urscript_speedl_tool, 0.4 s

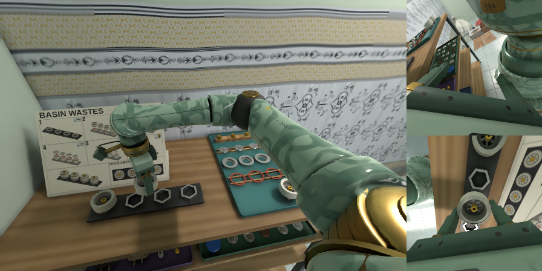R -176 395 351, 1 100 -1, -55 1 83, 67. L -141 523 9, 84 45 30, -6 63 -78, 110. Base. Head -43 33. Camera 504, 0 54 84, 100 0 0

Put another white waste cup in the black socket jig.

speedl(in_tool([0.097, 0.053, 0.078, -0.01, -0.02, -0.14]), a=5) # right
rq_move(122) # right
speedl(in_tool([0.000, 0.000, 0.000, 0.00, 0.00, 0.00]), a=5) # left
rq_move(0) # left
set_base([0.000, 0.000, 0.000])
set_head([0.00, 0.00])
